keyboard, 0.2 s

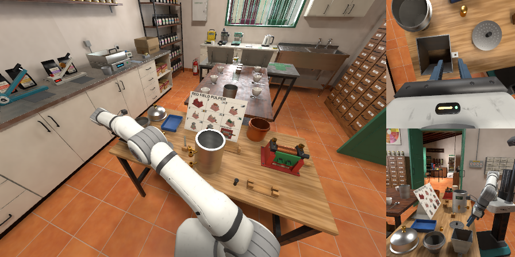R -386 572 582, 20 91 37, 89 -1 -46, 36. Base. Camera 719, 0 66 75, 100 0 0

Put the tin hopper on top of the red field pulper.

> d1 f3 w1
